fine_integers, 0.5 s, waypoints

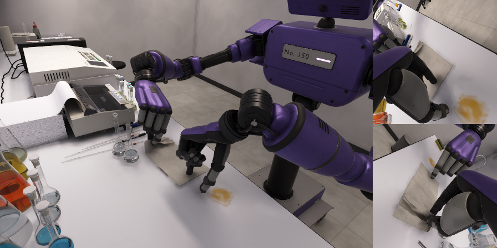R 917 -134 48, 33 15 -93, -4 99 15, 0, tips 27 72 215, 29 97 217, 11 79 110, -18 75 98, -39 73 89. L 878 134 32, 36 4 -93, 13 99 9, 45, tips 26 -33 218, 26 -132 220, 11 -76 130, -17 -70 115, -37 -68 104. Camera 1256 593 583, -50 -71 -50, -83 56 4
91720,-13438,4817,-274,27990,2177,0,2729,7181,21490,2858,9706,21724,1128,7865,10972,-1757,7546,9799,-3901,7291,8868,87780,13406,3177,2012,27708,973,4512,2611,-3298,21802,2575,-13227,22007,1120,-7632,12994,-1709,-7003,11528,-3740,-6823,10392

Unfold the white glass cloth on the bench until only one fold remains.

92406,-10677,3351,-876,27959,233,0,2986,9559,20562,3300,7200,20699,1115,7886,10994,-1757,7522,9834,-3830,7290,8865,88239,16256,2993,2018,27750,1091,4421,2618,-3301,21804,2685,-12945,21908,1114,-7634,13007,-1734,-7021,11482,-3711,-6820,10396
